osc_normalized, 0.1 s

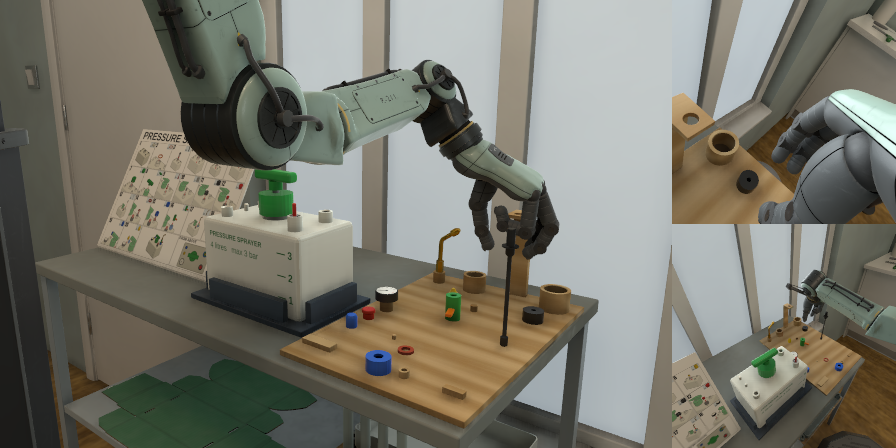R 497 413 140, 5 15 -99, 94 -34 0, 42, tips 20 25 148, 31 87 150, 8 87 150, -13 48 79. Base. Camera 301 -458 385, -7 97 -24, 100 7 -1

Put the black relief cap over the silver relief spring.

[0.048, 0.018, -0.126, 0.002, 0.003, -0.016, 0.27, 0.000, 0.000, 0.000, 0.000, 0.000, 0.000, 0.000, 0.000, 0.000, 0.000, 0.000, 0.000, 0.000, 0.000, 0.000]
